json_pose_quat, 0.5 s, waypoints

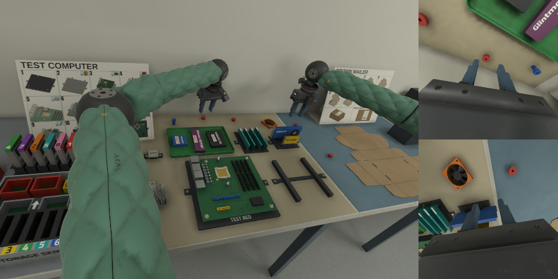R 893 -418 910, -1 1 -100, 0 -100 -1, 42. L 1004 -3 873, 18 6 -98, -24 97 1, 41. Base. Camera 208 247 1380, 72 -27 -64, -23 -96 14
{"right": {"position": [0.893, -0.418, 0.910], "rotation": [0.005, -1.000, -0.001, 0.003], "gripper": 0.042}, "left": {"position": [1.004, -0.003, 0.873], "rotation": [0.095, -0.119, 0.988, 0.018], "gripper": 0.041}, "base": [0.000, 0.000, 0.000]}

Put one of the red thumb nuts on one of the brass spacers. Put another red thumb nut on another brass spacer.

{"right": {"position": [0.931, -0.497, 0.863], "rotation": [0.002, -1.000, 0.000, 0.000]}, "left": {"position": [1.018, -0.010, 0.849], "rotation": [0.103, -0.124, 0.987, 0.016]}, "base": [0.000, 0.000, -0.001]}
